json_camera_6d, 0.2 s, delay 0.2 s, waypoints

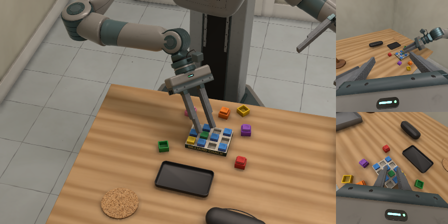R 107 42 1609, 33 94 6, -88 33 -33, 33. L 409 -129 1514, -76 65 -5, -62 -68 40, 128. Camera 1204, -1 -72 -69
{"right": {"position": [0.107, 0.042, 1.609], "rotation": [0.328, -0.058, -0.943, -0.885, 0.331, -0.329], "gripper": 0.033}, "left": {"position": [0.409, -0.129, 1.514], "rotation": [-0.224, -0.333, -0.916, -0.616, -0.680, 0.397], "gripper": 0.128}}

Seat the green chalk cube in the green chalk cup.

{"right": {"position": [0.107, 0.044, 1.611], "rotation": [0.327, -0.061, -0.943, -0.886, 0.328, -0.329], "gripper": 0.033}, "left": {"position": [0.409, -0.130, 1.514], "rotation": [-0.224, -0.333, -0.916, -0.616, -0.679, 0.398], "gripper": 0.128}}
